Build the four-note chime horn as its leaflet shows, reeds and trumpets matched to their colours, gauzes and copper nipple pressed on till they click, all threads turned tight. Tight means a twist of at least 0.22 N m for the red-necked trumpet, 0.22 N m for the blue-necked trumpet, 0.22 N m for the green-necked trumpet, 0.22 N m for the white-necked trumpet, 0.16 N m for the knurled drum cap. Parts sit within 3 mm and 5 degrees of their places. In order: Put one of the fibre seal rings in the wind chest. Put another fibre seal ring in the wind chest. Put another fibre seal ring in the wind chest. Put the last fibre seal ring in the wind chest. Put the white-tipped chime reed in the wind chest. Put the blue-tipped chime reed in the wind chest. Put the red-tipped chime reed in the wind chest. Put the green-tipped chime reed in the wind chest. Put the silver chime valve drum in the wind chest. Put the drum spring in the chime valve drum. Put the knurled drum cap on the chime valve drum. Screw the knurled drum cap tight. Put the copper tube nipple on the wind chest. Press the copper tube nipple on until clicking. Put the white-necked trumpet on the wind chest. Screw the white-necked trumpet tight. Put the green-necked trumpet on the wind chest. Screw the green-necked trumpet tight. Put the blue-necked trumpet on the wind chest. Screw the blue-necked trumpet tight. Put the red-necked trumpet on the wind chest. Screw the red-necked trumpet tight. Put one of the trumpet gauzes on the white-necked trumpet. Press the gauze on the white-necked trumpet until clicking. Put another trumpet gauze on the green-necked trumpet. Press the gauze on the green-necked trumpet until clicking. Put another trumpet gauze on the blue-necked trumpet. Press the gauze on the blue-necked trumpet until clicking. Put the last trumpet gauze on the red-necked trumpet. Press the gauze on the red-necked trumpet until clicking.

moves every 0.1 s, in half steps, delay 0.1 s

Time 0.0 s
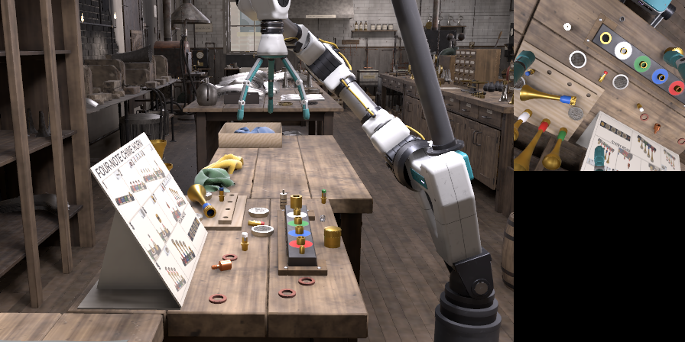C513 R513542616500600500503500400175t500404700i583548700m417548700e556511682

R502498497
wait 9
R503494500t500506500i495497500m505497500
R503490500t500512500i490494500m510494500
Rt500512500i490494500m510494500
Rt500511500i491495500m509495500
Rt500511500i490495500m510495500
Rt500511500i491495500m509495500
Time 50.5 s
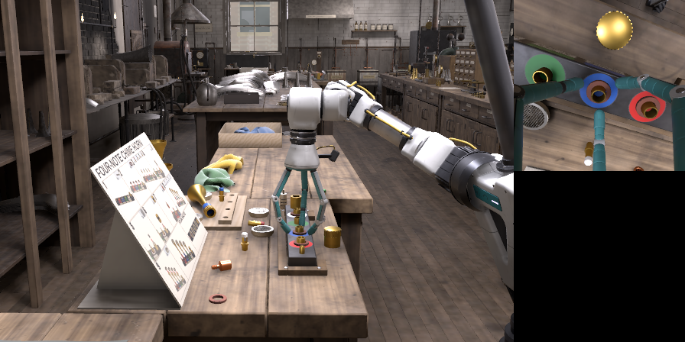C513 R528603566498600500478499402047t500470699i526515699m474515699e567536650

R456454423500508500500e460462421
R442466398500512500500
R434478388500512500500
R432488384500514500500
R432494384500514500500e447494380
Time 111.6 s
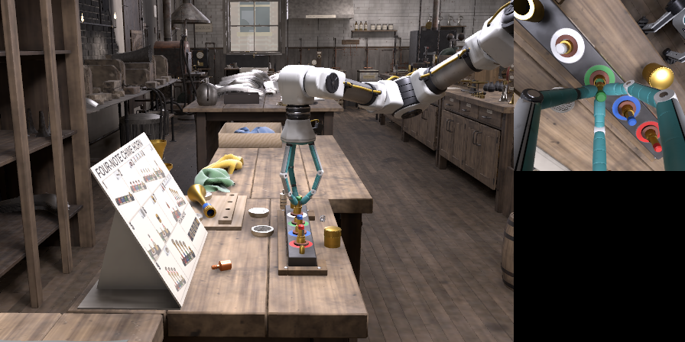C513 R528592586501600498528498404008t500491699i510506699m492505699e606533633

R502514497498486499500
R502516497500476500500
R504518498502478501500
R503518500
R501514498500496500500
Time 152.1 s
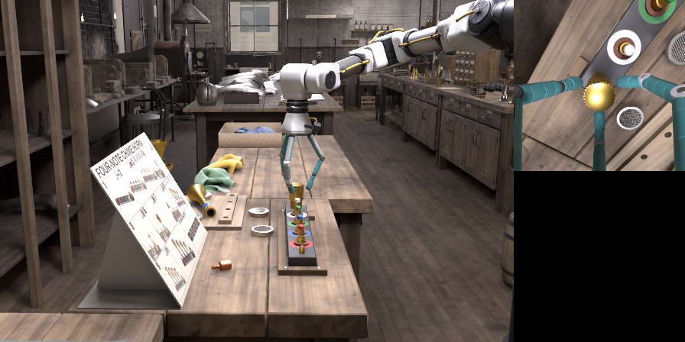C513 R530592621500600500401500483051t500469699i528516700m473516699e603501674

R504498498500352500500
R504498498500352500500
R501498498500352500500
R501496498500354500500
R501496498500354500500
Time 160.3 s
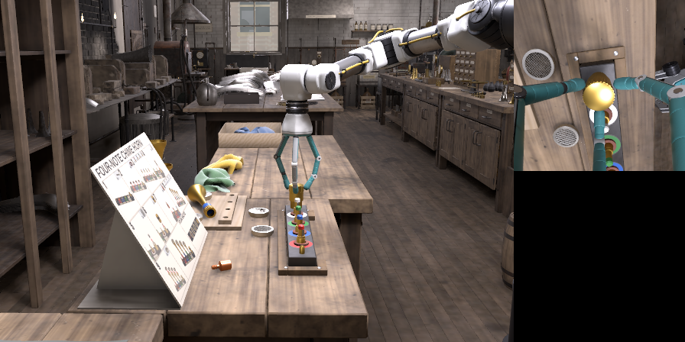C513 R530593621500600500578500437042t500473699i524513699m476514699e602501674

Rt500504500i496498500
Rt500499500i496498500m499500500
Rt500505498i494497498m505496498
Rt500513496i485491495m516491495
Rt500516495i482490493m519490494
R503498500500508500500t500515496m517490495
R503496500500550500500m517489494
R503496500500596500500i482489493
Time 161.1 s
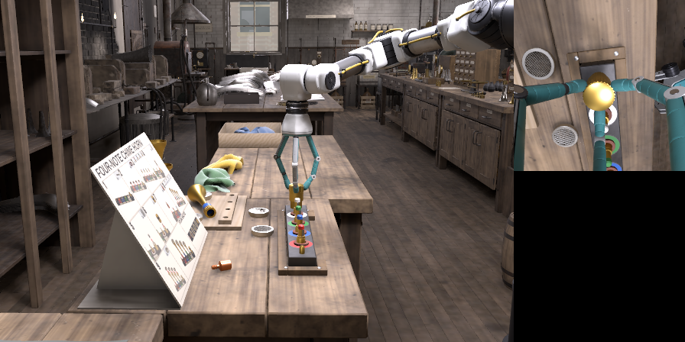C513 R530593621500600500578500437035t500475698i520512699m480512699e602501674

R504496498500628500500t500515496i481489493m518488494e499492502
R504496498500640500500
R503496500500644500500t500516496i480489493m519487493
R503496500500644500500
R503496500500644500500t500518495i478488492m521486492
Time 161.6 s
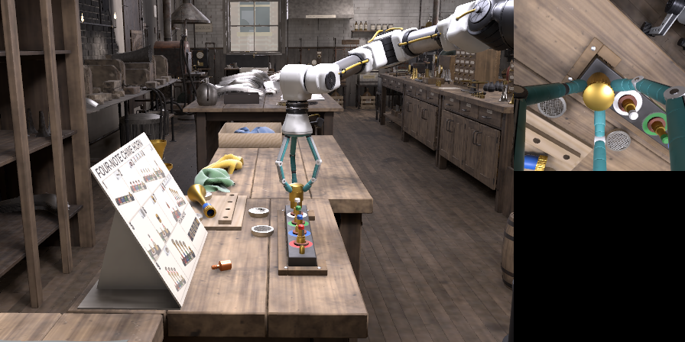C513 R530593621500600500501500400035t500475698i520511699m480512699e602500674

R504496498500644500500t500518495i477486491m523484491
R504496498500644500500t500519494i475485490m524483490
R504498498500644500500
R504496498500644500500
R504496498500644500500
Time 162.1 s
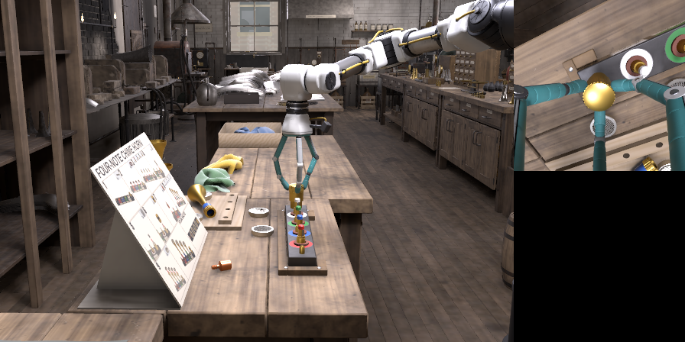C513 R530593621500600500412500453035t500476698i520512699m480513699e603501674

R504496498500644500500
R504496498500644500500
R504496498500644500500
R504496498498640499500
R504496498498618499500
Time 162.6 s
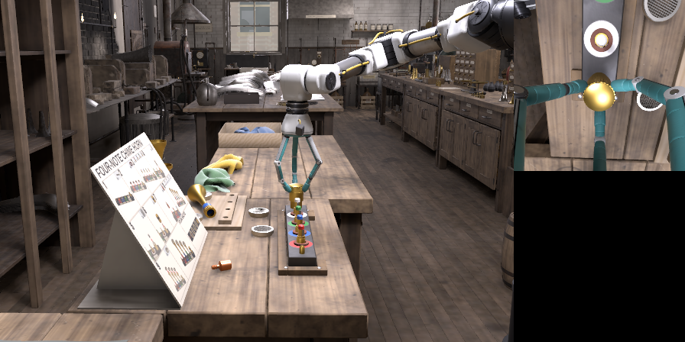C513 R529593621500600500418500557035t500476698i520512699m480513699e603502674

R504496498500592500500
R504496498500564500500t500519495i473488490m521480491
R502496497500548500500
R502496497500536500500i470492490m518477491
R502496497500530500500
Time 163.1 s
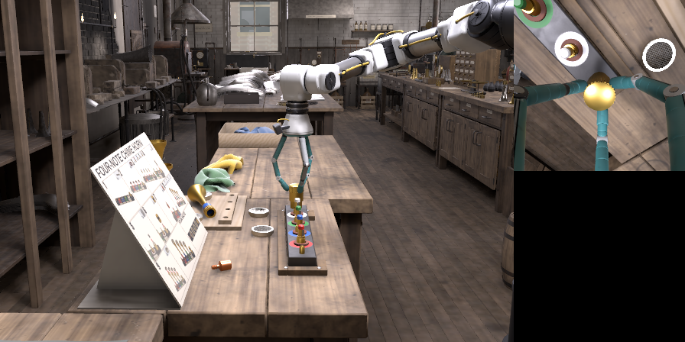C513 R530593621500600500472500596035t500476698i522508699m483515698e603503674

R502496497500526500500i470493490m517475491
R504496498500522500500
R504496498500516500500i470494490m517474491
hold
Ri468495490m520478491
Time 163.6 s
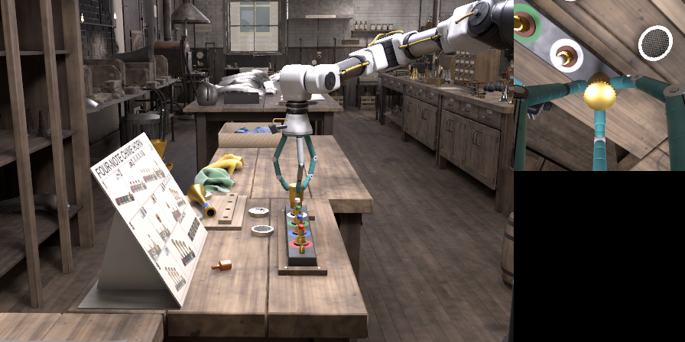C513 R530593621500600500490500599035t500477698i523509699m480512699e603503674

hold
Rt500518495i467496490
Rt500513496i475496492m516485493
Rt500504499i491499498m505494498
Rt500499500i501500500m499500500
Rt500499500i501501500m499500500
Rt500498500i501501500m498500500
Rt500498500i501502500m498501500
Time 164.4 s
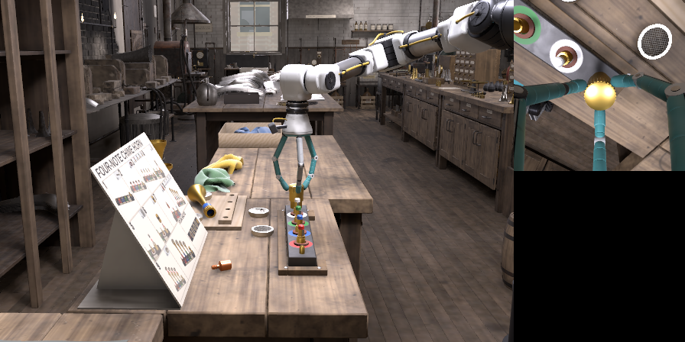C513 R530593621500600500491500600040t500474699i525509699m478513699e603503674

Rt500494500i504504500m494503500
Rt500494500i504505500
Rt500496501i502505500
hold
R502494497
R502474497t500499500
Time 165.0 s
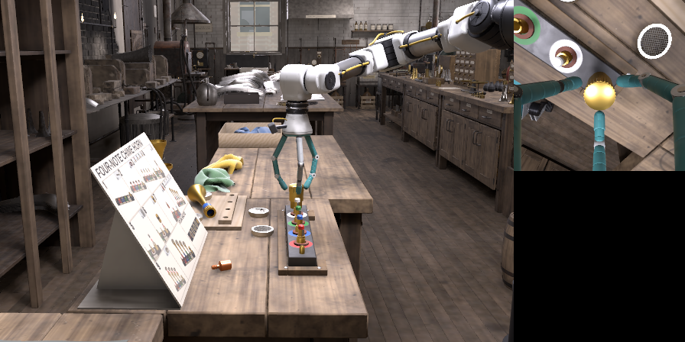C513 R530593621500600500492500600052t500468699i529516699m472516699e603503674

R500452493500494500500t500503500i497499500m501499500
R488440475502462501500t500505500i496498500m503498500
R477446452500426500500i496498500
R468464431500396500500i497498500
R463480423500382500500t500508498i489494497m510494498
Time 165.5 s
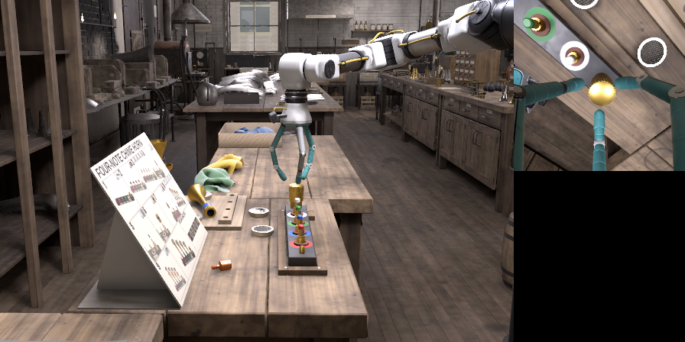C513 R528584617500600500472500596045t500472699i525514699m475515699e601504672

R463490420500376500500t500502500i498499500m501499500
R460494421500376500500t500498501i502501501m499501501e442544443
R460500421500376500500t500495501e444536441
R460502421500376503500
R461504419500374503500i501501500
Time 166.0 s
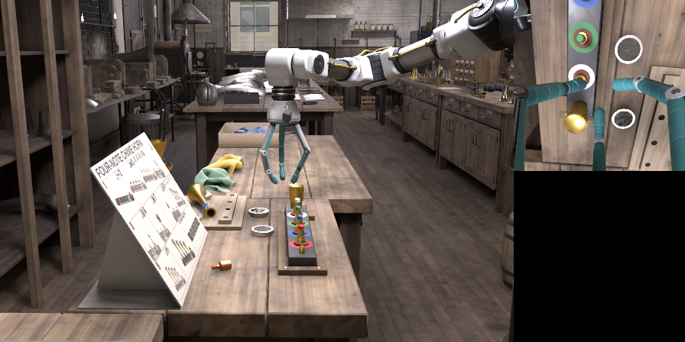C513 R519582601501600500407501536041t500473700i523513700m477514699e588517660

R461504419500374503500
R463506420500374500500
R462508422500376500500
R462508422500376500500
R460508421499376502500
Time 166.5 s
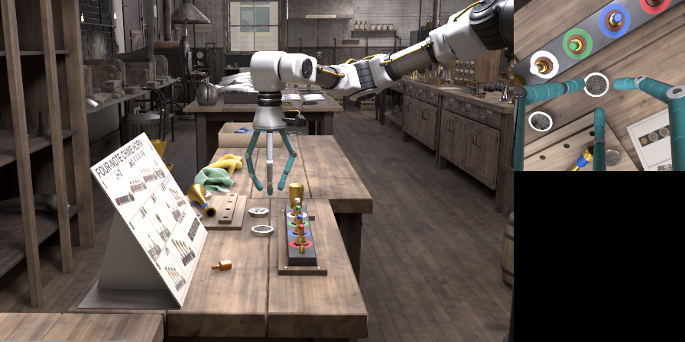C513 R510584583501600500417501445042t500472699i524514700m477514700e577522645

R461510419500374503500
R461512419500374503500
R463512420500374503500
R462514422499376502500
R462514422499376502500
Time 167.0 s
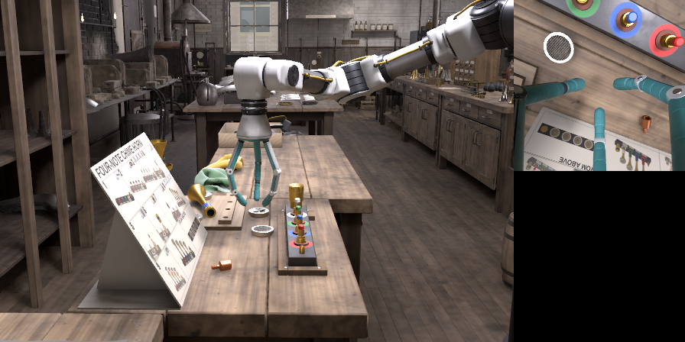C513 R501587566501600500497500400042t500472699i524514700m477514700e567522629

R462516422499376502500
R462518422499374502500
R462520422499374502500e468482417
R460522421500374503500e470478411
R460524421500376503500
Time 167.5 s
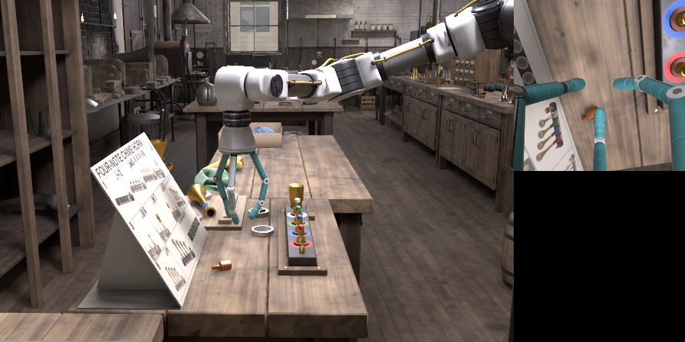C513 R492592549501600500580499440042t500472699i524514700m477514700e559520611

R463530420500376503500
R465536424499380502500
R472544442499404502500
R481542460499434502500
R492532480500466503500
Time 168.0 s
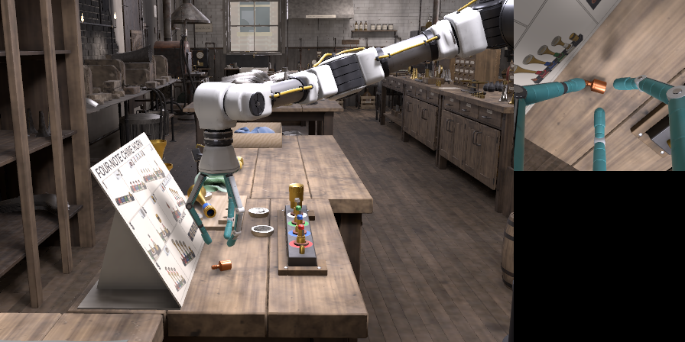C513 R483600532501600500597499525042t500472699i524514700m477514700e555516589

hold
hold
R504498501499500502500
hold
hold
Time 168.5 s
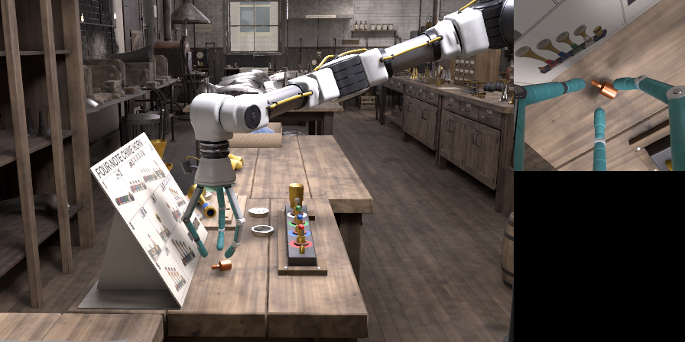C513 R482604529500600500592500539042t500472699i524514700m477514700e555517584

R503514500
R503530500
R506542499
R503538500
R504524498
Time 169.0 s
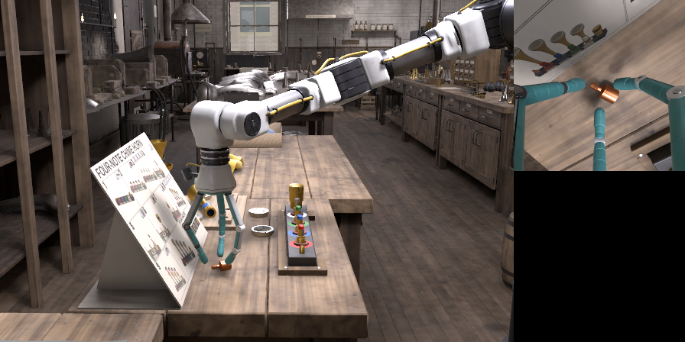C513 R482609530500600500592500539042t500472699i524514700m477514700e556519582

hold
hold
R504498501
hold
hold
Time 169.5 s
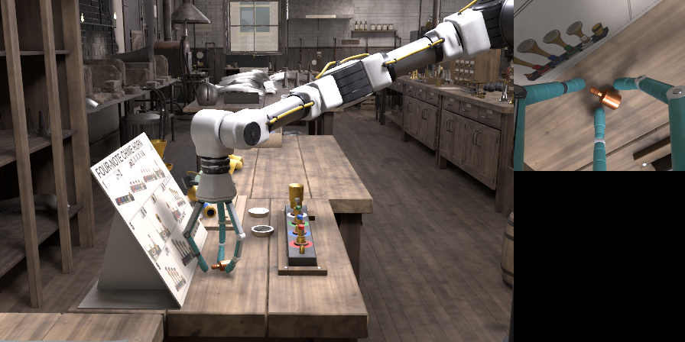C513 R482612529500600500592500539042t500472699i524514700m477514700e557521581

hold
Rt500505500i496497500m504497500
hold
Rt500505500i496497500m504497500
Rt500505500i495498500m504498500
Rt500505500i495498500m504498500
Rt500505500i495498500m504498500
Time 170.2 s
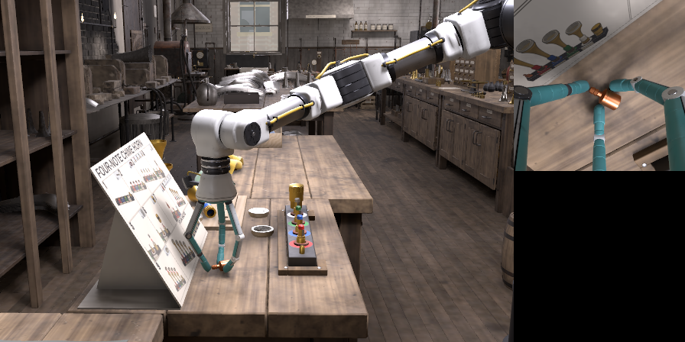C513 R482612529500600500592500539030t500479699i518510700m481510699e557521581

Rt500505500i495497500m504498500
Rt500502499i497498499m504498499
Rt500506498i492495497m509495497
Ri491495496m510494496
hold
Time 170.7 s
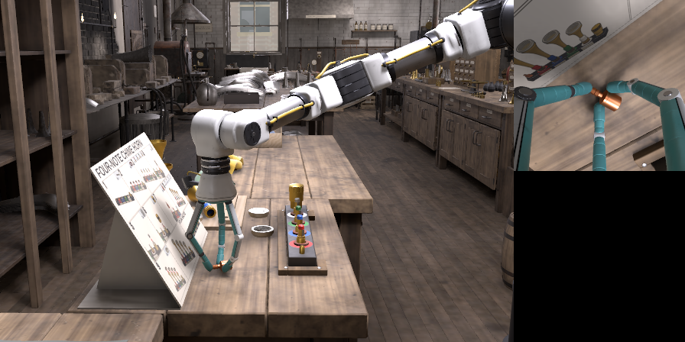C513 R482612529500600500592500539023t500483699i515509700m484509700e557521581

Rt500505498m509496497
hold
Ri492497497
hold
hold
